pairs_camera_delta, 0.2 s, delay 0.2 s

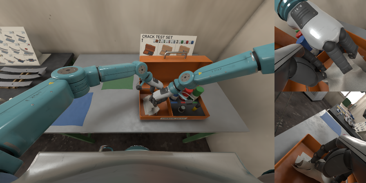R 116 73 555, -6 59 81, -100 -3 -5, 0, tips 15 49 121, 29 52 124, 4 58 125. L 115 20 592, 1 64 77, -100 1 1, 0, tips 15 -46 122, 21 -55 125, 4 -54 125. Base. Head 0 54. Camera 1398, 0 -58 -81

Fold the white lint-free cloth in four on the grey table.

R: position x=-23 y=-10 z=-17 rotation rx=+0.1 ry=+0.3 rz=-0.3 grip=+1 thumb thumb_x=+4 thumb_y=+22 thumb_z=-12 index index_x=-9 index_y=-14 index_z=-8 middle middle_x=+1 middle_y=-9 middle_z=-5 | L: position x=-23 y=-12 z=-16 rotation rx=+0.0 ry=+0.4 rz=-0.3 thumb thumb_x=+4 thumb_y=-25 thumb_z=-13 index index_x=-2 index_y=+20 index_z=-9 middle middle_x=+1 middle_y=+9 middle_z=-5 | base forward=+0 left=+0 turn_left=+0.0
